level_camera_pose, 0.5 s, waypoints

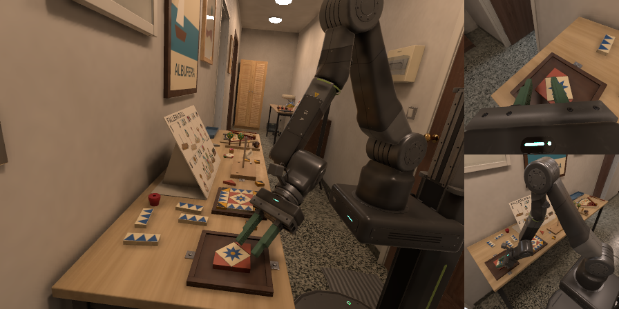R 67 324 424, -60 62 -51, -65 -1 76, 36. Camera 389, 3 29 96, 100 -9 0
R517581356440562449435499576036

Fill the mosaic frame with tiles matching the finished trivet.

R515572382434559453441498581054
